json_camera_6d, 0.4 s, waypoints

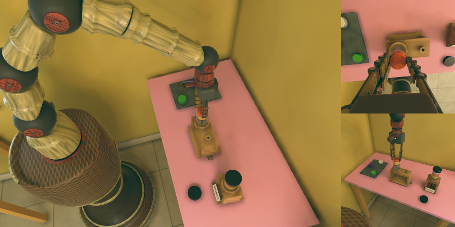R 129 -18 965, 8 53 85, 18 83 -53, 41. Base. Camera 1035, -9 -52 -85
{"arm": {"position": [0.129, -0.018, 0.965], "rotation": [0.980, -0.197, 0.027, 0.181, 0.826, -0.534], "gripper": 0.041}, "base": [0.000, 0.000, 0.000]}

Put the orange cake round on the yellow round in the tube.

{"arm": {"position": [0.129, -0.017, 0.965], "rotation": [0.980, -0.199, 0.025, 0.181, 0.827, -0.533], "gripper": 0.054}, "base": [0.000, 0.000, 0.000]}
